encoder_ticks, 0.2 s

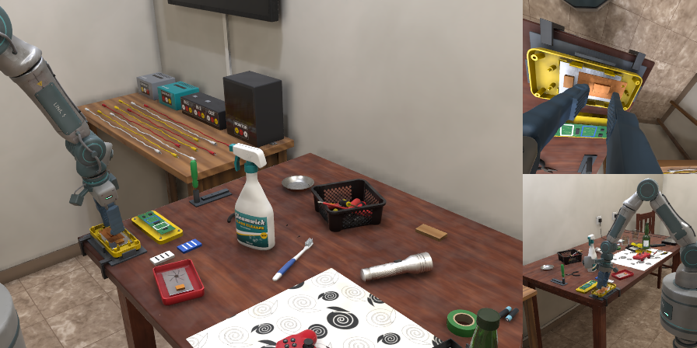R joints 26 31 121 22 16 1, 498 -197 52, 23 0 -97, 72 67 17, 34. Torso joints 108. Base. Camera -763 -755 780, 90 11 -42, 9 -99 -5
2340,2406,3430,2297,2227,2065,34,108,0,0,2048

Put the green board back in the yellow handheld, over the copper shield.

2368,2403,3368,2254,2303,2081,70,108,0,0,2048
